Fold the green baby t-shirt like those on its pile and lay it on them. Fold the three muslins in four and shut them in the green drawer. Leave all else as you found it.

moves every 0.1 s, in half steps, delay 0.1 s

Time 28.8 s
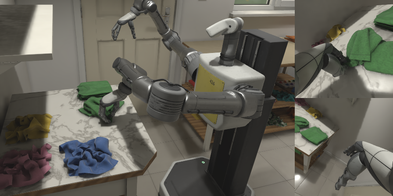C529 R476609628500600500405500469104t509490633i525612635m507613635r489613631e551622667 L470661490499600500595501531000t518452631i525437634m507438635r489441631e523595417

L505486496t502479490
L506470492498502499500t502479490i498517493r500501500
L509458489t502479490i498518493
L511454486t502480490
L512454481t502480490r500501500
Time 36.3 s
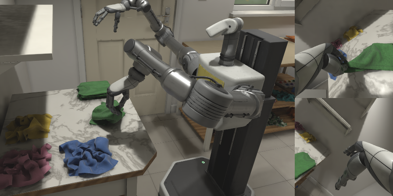C529 R449586600453588491425455451104t509490633i525612635m507613635r489613631e537613662 L482632463500600499595500530000t519450630i526436635m506442633r489443631e547581393

R453528472568478562500e500524503 Lt502480490
R465532473577476564500e508526506 Lt502480490
R478520460583472569500e512518507 Lt502480490
R494508442588464575500e515514507 Lt502480490
R512494419591458582500e514508505 Lt502480490
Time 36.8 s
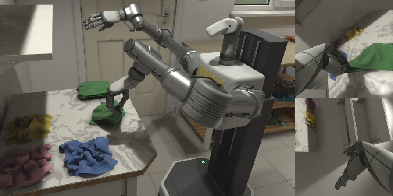C529 R437589594415550519460465415104t509490633i525612635m507613635r489613631e538617663 L482632463500600499595500530000t519450630i526436635m506442633r489443631e547581393

R535478396589452591500e509506504 Lt502480490
R560464375583446599500 Lt502480490
R590454360580442606500 L501498498t502480490
R617458353574440614500 Lt502480490
R647480348573436622500 Lt502480490
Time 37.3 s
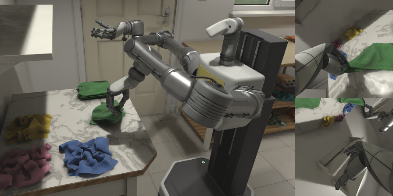C529 R451578561413456477507535407104t509490633i525612635m507613635r489613631e538620662 L482632463500600499595500530000t519450630i526436635m506442633r489443631e547582393

R668516356572434623500 Lt502480490
R681562372572432623500e458508483 Lt502480490
R684608394574428624500e450512480 Lt502480490
R668644425572426623500 Lt502480490
R632650455566428614500e443496472 Lt502480490
